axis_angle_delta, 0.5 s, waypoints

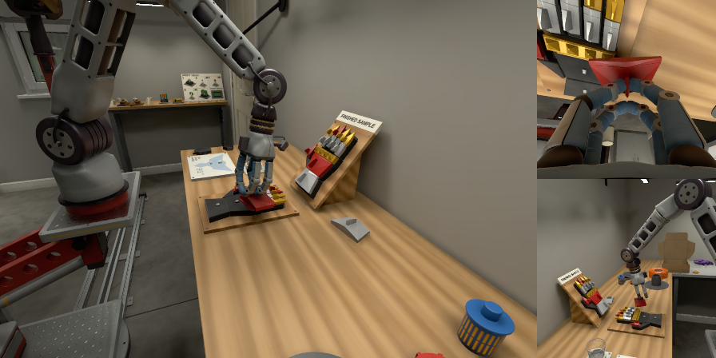R 686 -247 106, -24 -9 -97, 27 -96 2, 0, tips 18 -6 145, 18 8 146, -18 5 145, -18 -4 145. Base. Camera 519 -801 409, 33 84 -43, 93 -36 0

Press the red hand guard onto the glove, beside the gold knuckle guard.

position: -3.2 8.0 -1.2; rotation: 0.04 0.01 -1.00 16.7; thumb: 0.0 3.8 -3.1; index: 0.0 -5.2 -5.3; middle: 0.0 -4.8 -5.1; ring: 0.0 4.8 -5.1
base: 0.0 0.1 0.0
